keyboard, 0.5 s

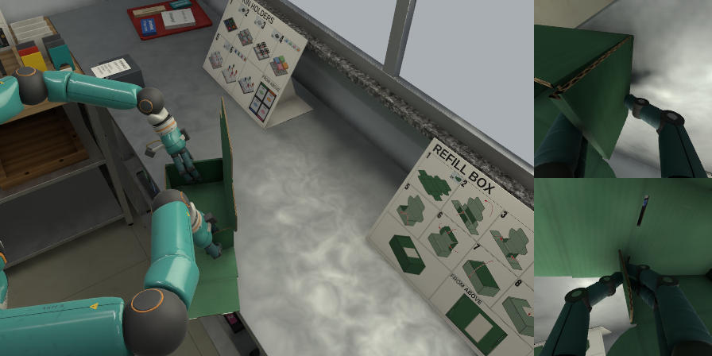R -124 906 662, 28 91 30, -40 -17 90, 0, tips 0 -6 143, 12 8 146, -12 9 147. L -202 919 899, 42 86 -30, -10 37 92, 4, tips 0 8 142, 12 -12 145, -12 -13 147. Base. Camera 948, 0 72 70, 100 0 0

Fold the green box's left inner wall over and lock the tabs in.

R> d5 r1 q3 index 0 -1 0 middle 0 -1 0 L> a8 r11 s4 i1 q3 x4 thumb 0 -1 0 middle 0 1 0
